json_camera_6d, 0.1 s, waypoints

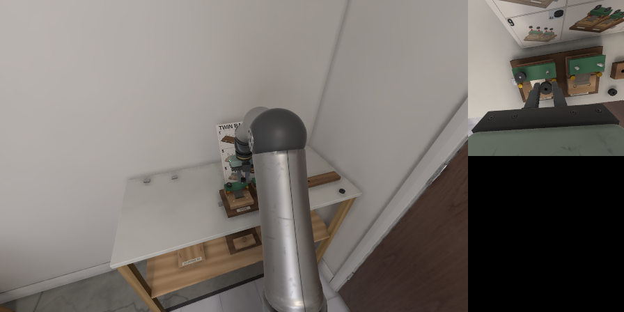R 39 99 821, 0 80 59, 97 -14 20, 23. Base. Camera 677, 0 -81 -59
{"arm": {"position": [0.039, 0.099, 0.821], "rotation": [-0.241, -0.578, 0.780, 0.970, -0.140, 0.196], "gripper": 0.023}, "base": [0.000, 0.000, 0.000]}

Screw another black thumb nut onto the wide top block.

{"arm": {"position": [0.039, 0.093, 0.834], "rotation": [-0.276, -0.577, 0.768, 0.961, -0.162, 0.224], "gripper": 0.014}, "base": [0.000, 0.000, 0.000]}
